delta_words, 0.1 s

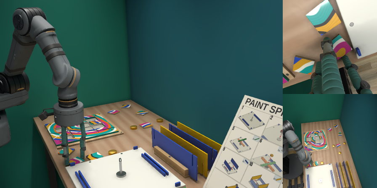R -273 502 1002, -6 100 6, 69 8 -72, 57. Base. Camera 522, -1 27 96, 100 5 0

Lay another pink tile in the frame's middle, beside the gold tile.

R up 1 tipaway 0 close 2 B500500500
